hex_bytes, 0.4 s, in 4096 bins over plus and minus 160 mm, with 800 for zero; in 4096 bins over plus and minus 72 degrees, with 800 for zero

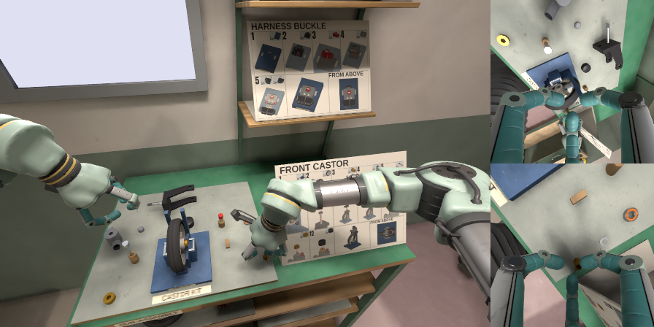R 41 546 328, -16 98 12, 76 5 64, 26, tips 0 -21 132, 18 10 133, -18 11 133. L -286 385 338, 30 92 26, -38 -14 91, 26, tips 0 21 132, 18 -10 132, -18 -10 132. Base. Camera 614, 0 60 80, 100 0 0

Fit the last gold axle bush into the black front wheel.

7DD83F80C7D17E97F6D0A800800800800800800800800800800800800800800800D14800800800800800800800800800800800800
